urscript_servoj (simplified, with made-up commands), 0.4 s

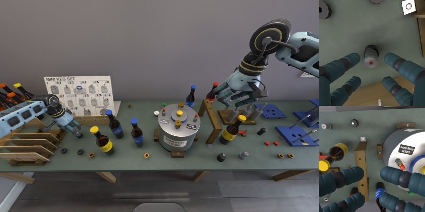R joints 118 60 -98 107 -72 101 139, 436 -259 1072, 0 0 -100, 2 100 0, 16, tips 18 -16 109, 19 17 109, -19 16 109, -19 -16 109. L joints 75 64 -93 63 -88 73 70, 503 503 804, 0 0 -100, 33 94 0, 30, tips 19 23 131, 19 -23 131, -19 -23 131, -19 23 131. Torso joints 664. Base. Head 0 45. Camera 135 1 1367, 70 0 -71, 0 -100 0
right: servoj([2.0583, 1.0525, -1.7103, 1.8651, -1.2541, 1.7689, 2.4233])
right: rq_move(217)
right: set_thumb([0.018, -0.016, 0.109])
right: set_index([0.019, 0.017, 0.109])
right: set_middle([-0.019, 0.016, 0.109])
right: set_ring([-0.019, -0.016, 0.109])
left: servoj([1.3172, 1.1174, -1.6220, 1.1026, -1.5421, 1.2672, 1.2159])
left: rq_move(187)
left: set_thumb([0.019, 0.023, 0.131])
left: set_index([0.019, -0.023, 0.131])
left: set_middle([-0.019, -0.023, 0.131])
left: set_ring([-0.019, 0.023, 0.131])
set_torso([0.664])
set_base([0.000, 0.000, 0.0000])
set_head([-0.0010, 0.7861])

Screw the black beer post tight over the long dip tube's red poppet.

right: servoj([2.0570, 1.0523, -1.7109, 1.8632, -1.2553, 1.7684, 2.4213])
right: rq_move(216)
right: set_ring([-0.019, -0.016, 0.108])
left: servoj([1.2907, 1.1000, -1.6263, 1.0844, -1.5394, 1.2363, 1.2131])
left: set_thumb([0.019, 0.023, 0.130])
